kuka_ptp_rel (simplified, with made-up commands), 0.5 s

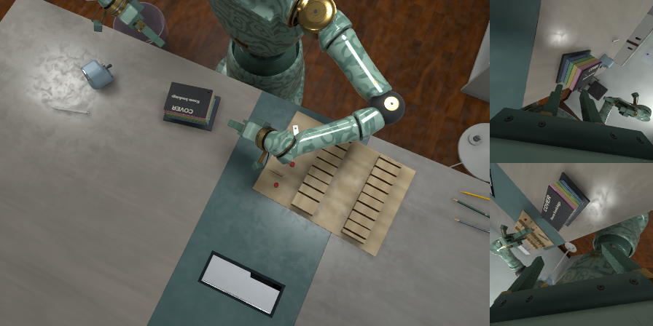R joints 87 58 -49 127 -92 99 -126, 404 -137 983, -13 63 -77, -29 -77 -57, 110. L joints 82 74 -73 114 -66 68 21, 461 203 880, -3 -83 -56, 31 -54 78, 34. Torso joints 182. Base. Camera 774 490 1991, -20 -17 -96, -59 81 -2

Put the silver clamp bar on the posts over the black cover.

R: PTP_REL {A1 0.01, A2 -0.01, A3 -0.01, A4 -0.07, A5 0.00, A6 0.03, A7 -0.06}
L: PTP_REL {A1 0.02, A2 -0.05, A3 0.01, A4 -0.05, A5 -0.03, A6 0.03, A7 0.03}
SET_base({forward -34.5, left -10.6, turn_left -0.10})
